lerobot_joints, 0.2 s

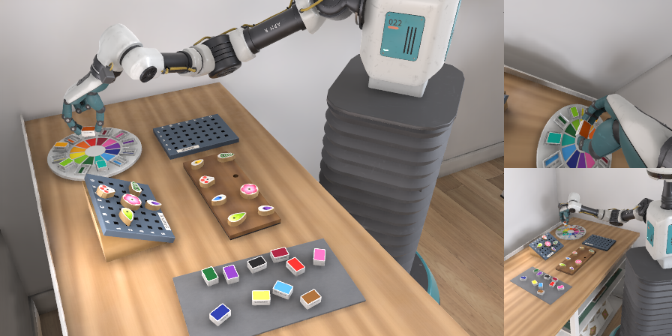R joints 27 55 86 24 -87 52, 475 -635 113, 0 1 -100, 51 -86 0, 29, tips 15 25 124, 24 68 125, 6 68 126, -10 42 57, -22 41 52. Torso joints 274. Base. Camera 1201 128 703, -74 -34 -58, -42 91 1
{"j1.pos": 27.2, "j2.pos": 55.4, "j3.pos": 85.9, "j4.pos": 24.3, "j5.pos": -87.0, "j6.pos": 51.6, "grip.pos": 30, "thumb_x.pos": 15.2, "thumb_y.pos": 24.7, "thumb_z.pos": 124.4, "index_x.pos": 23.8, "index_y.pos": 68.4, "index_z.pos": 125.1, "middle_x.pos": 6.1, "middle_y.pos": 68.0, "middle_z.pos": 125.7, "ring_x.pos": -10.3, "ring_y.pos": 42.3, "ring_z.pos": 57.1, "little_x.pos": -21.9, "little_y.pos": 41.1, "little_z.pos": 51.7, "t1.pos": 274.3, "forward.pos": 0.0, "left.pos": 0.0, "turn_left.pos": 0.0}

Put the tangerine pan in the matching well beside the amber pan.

{"j1.pos": 28.4, "j2.pos": 56.4, "j3.pos": 79.5, "j4.pos": 21.6, "j5.pos": -86.5, "j6.pos": 56.2, "grip.pos": 14, "thumb_x.pos": 15.3, "thumb_y.pos": 30.3, "thumb_z.pos": 123.3, "index_x.pos": 23.7, "index_y.pos": 66.5, "index_z.pos": 124.4, "middle_x.pos": 6.6, "middle_y.pos": 65.1, "middle_z.pos": 124.7, "ring_x.pos": -9.8, "ring_y.pos": 41.6, "ring_z.pos": 58.8, "little_x.pos": -20.8, "little_y.pos": 40.3, "little_z.pos": 53.5, "t1.pos": 274.3, "forward.pos": 0.0, "left.pos": 0.0, "turn_left.pos": 0.0}
